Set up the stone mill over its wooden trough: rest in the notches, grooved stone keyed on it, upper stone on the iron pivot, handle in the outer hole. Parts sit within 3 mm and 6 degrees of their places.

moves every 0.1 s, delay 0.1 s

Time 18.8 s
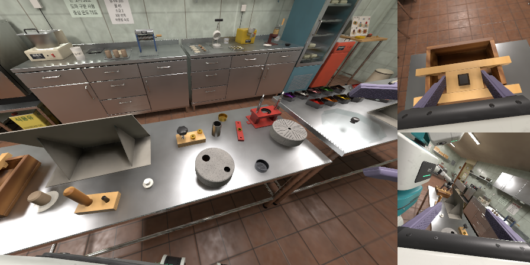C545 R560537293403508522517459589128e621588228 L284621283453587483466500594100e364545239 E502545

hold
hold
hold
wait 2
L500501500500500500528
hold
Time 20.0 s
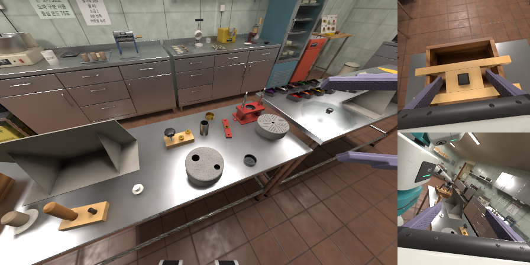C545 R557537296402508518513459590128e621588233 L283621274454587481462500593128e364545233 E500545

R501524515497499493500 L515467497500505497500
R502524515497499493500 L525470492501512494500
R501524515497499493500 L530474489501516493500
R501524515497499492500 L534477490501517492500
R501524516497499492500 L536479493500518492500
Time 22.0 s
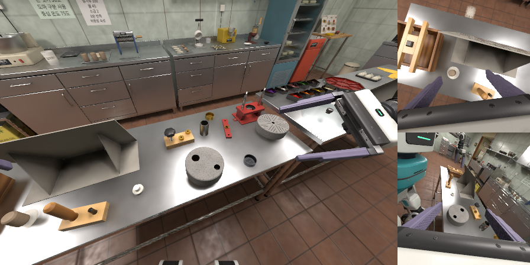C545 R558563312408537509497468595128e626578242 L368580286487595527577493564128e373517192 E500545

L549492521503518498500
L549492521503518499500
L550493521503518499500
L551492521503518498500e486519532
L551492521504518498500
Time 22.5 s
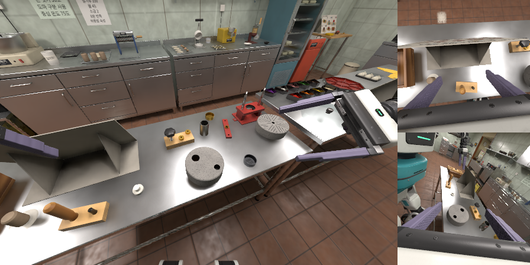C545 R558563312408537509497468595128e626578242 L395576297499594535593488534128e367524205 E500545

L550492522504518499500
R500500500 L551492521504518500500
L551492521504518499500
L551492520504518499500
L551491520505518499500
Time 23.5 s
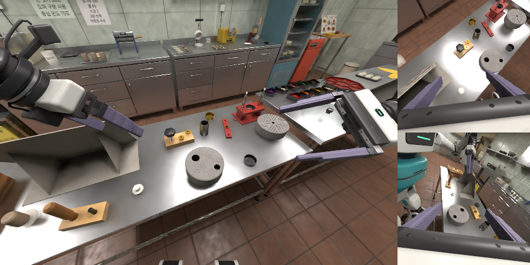C545 R558563312408537509497468595128e626578242 L451565318526587541593489465128e377550268 E500545

L551486512507517500500
L551485509507517500500
L550484508507517500500
L549482506507517500500
L547481504508516500500
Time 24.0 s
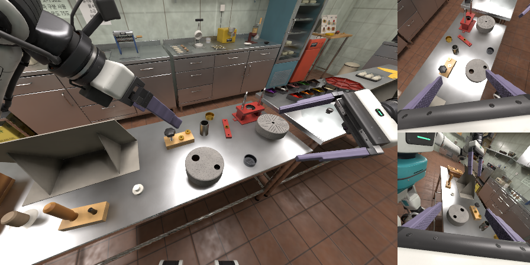C545 R558563312408537509497468595128e626578242 L476557323537583541579495438128e392548284 E500545

L531487502506511500500
L511495500
hold
L499500500
hold
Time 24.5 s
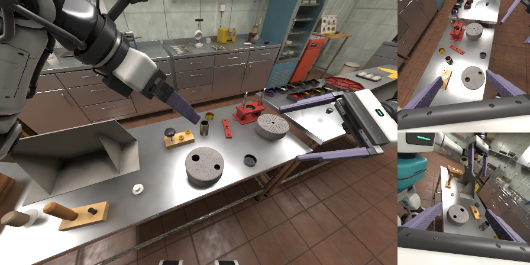C545 R558563312408537509497468595128e626578242 L487553324542581541570500429128e400545290 E500545

B500500496
B499500489
B498500479
L501500500 B497500469
R501500499 B496500460
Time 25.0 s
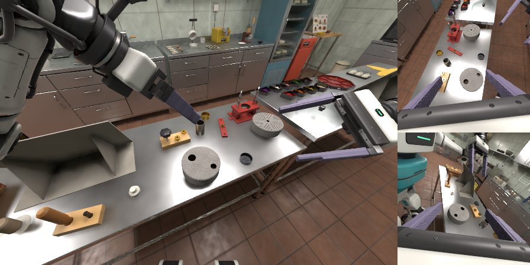C545 R558563312408537509497468595128e626578242 L487553324542581541570500429128e400545290 E500545

L501500500 B496500452
B495500445
L501500500500501500500 B494501438
B494501432
B494500428
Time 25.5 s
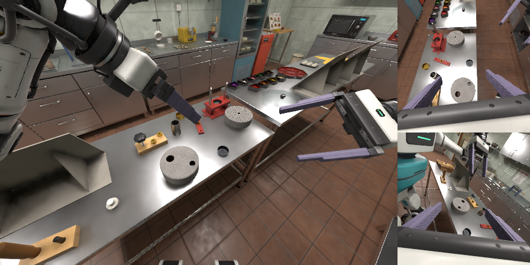C545 R558563312408537510497468595128e626578242 L488553324543581541569500428128e401546290 E500545

R501500500 B493500425
B493501422
R500500499500501500500 B493501420
B493500420
B493500422
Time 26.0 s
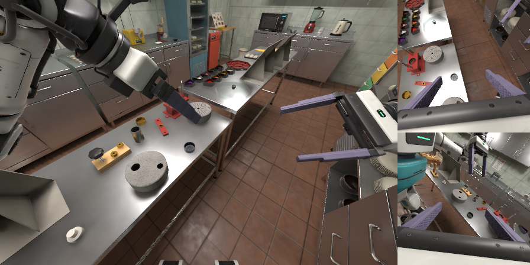C545 R559563312408537511498468595128e626578241 L488553324543581541569500428128e401546290 E500545

B493501424
B494501427
B494500432
B494500438
B495500445
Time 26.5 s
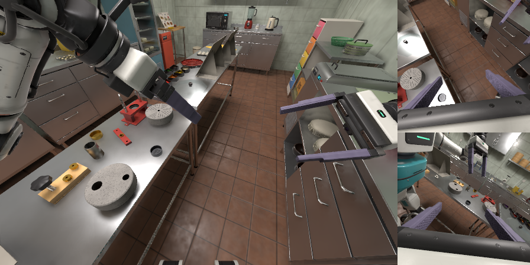C545 R558563312408537511498468595128e626578241 L487553324542581541569500428128e400545290 E500545

R499499500 B496500452
B497500460
R499500501500499500500 L499500500 B497500468
B498500478
B499500488
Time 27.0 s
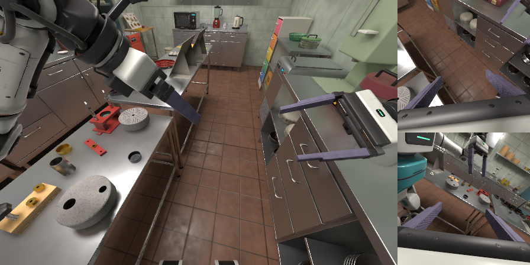C545 R558563312408537510497468595128e626578242 L487553324542581541569500428128e400546290 E500545

L499501500500499500500 B501500496
B507500499
B516500499
B525500498
B534500497
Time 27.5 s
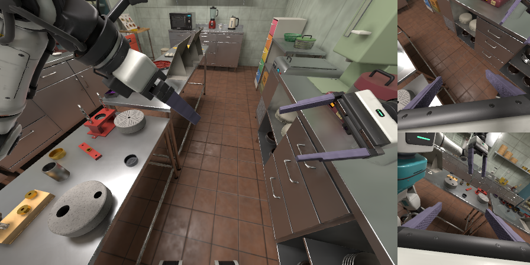C545 R558563312408537510497468595128e626578242 L487553324542581542570500429128e400546290 E500545

L500500501 B542500496
B549500496
B555500495
B560500495
B564500494
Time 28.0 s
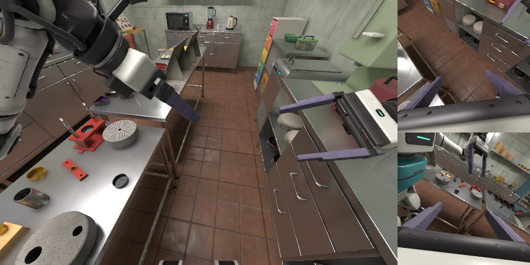C545 R558563312408537510497468595128e626578242 L487553324542581541570500429128e400545290 E500545

B567499494
B568499494
B568500495
B566500495
R499500500 B563500495
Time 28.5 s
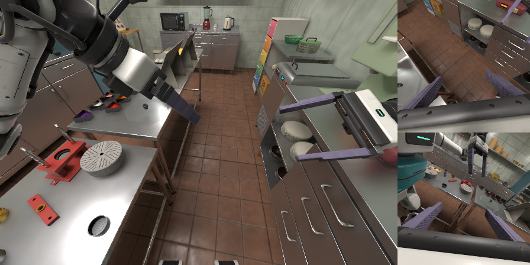C545 R558563312408537510497468595128e626578242 L487553324542581541570500429128e401545290 E500545

B559500495
B555500495
B549499495
B541499496
B533500497
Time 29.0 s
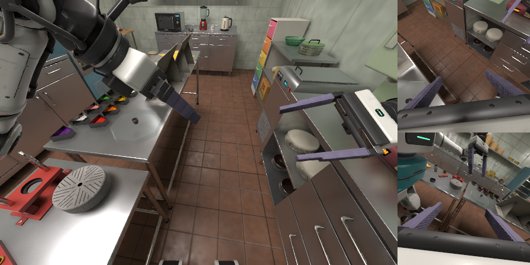C545 R558563312408537510497468595128e626578241 L487553324542581541570500429128e400545290 E500545

B525500498
B516500499
hold
B501500504
B499500511
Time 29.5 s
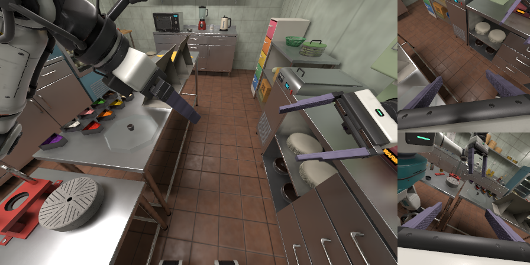C545 R558563312407537510497468595128e626578242 L487553324542581541570500429128e400545290 E500545

B500500519
B500500527
L499500500 B501500534
R499500500 B501500541
B500500549
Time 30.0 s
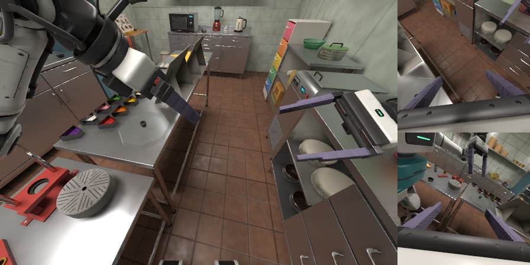C545 R558563312408537510497468595128e626578242 L487553324542581541570500429128e400545290 E500545

B500500555
B500500561
R500500501 L499500500 B500500566
B500500571
B500500574
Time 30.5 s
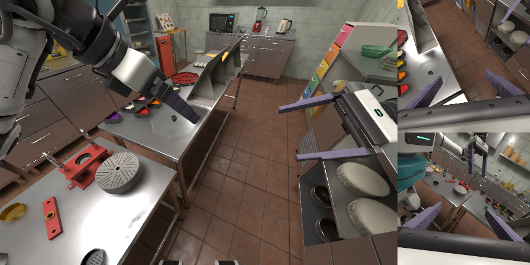C545 R558563312407537510497468595128e626578242 L487553324542581541570500429128e400546290 E500545

B500500577
R499500500500500500500 B500500579
B500500581
B500500582
B500500582
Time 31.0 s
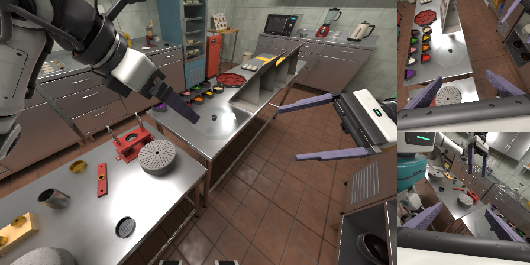C545 R557563312407537509497468595128e626578242 L487553324542581541570500429128e400546290 E500545

B500500580
B500500578
B500500576
B500500573
B500500568
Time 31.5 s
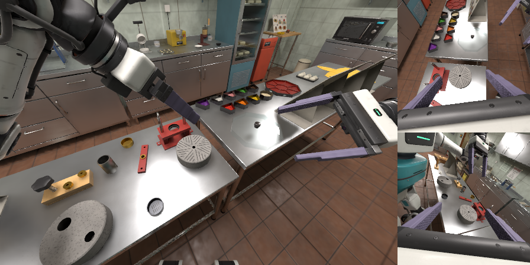C545 R558563312407537509497468595128e626578242 L487553324542581541570500429128e400546290 E500545

B500500563
R501500500 B500500558
B500500552
B500500545
R501500499 L501500500 B500500537
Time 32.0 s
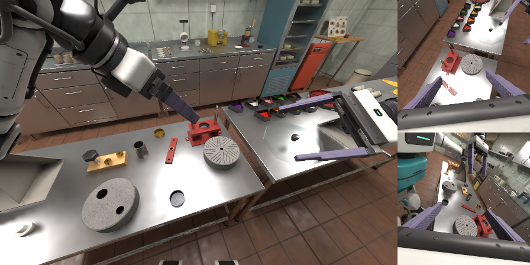C545 R558563312408537509497468595128e626578242 L487553324542581541570500429128e400546290 E500545

B500500530
B500500523
B500500515
R501500500 L501500500 B500500507
hold
